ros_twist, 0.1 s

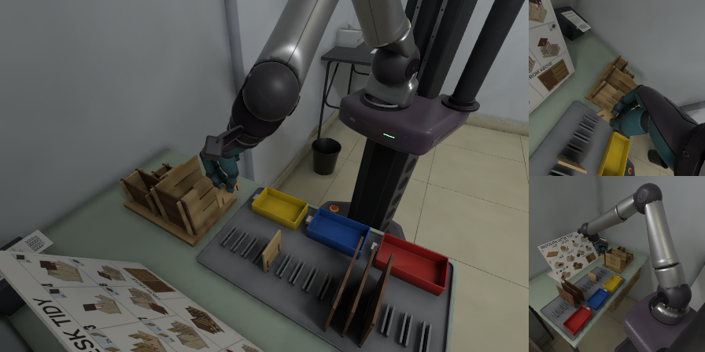R 605 0 201, -2 4 -100, 34 -94 -4, 0, tips 15 40 125, 21 55 125, 3 54 124, -10 40 66, -21 39 59. Base. Camera 767 361 558, -44 -61 -66, -79 61 -5

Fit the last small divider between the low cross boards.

twist: {linear: {x: 0.023, y: -0.224, z: 0.001}, angular: {x: -0.01, y: -0.05, z: 0.07}}
gripper: {position: 0.000}
thumb: {thumb_x: 0.000, thumb_y: 0.000, thumb_z: 0.000}
index: {index_x: 0.000, index_y: 0.000, index_z: 0.000}
middle: {middle_x: 0.000, middle_y: 0.000, middle_z: 0.000}
ring: {ring_x: 0.000, ring_y: 0.000, ring_z: 0.000}
little: {little_x: 0.000, little_y: 0.000, little_z: 0.000}
cmd_vel: {linear: {x: 0.000, y: 0.000}, angular: {z: 0.00}}
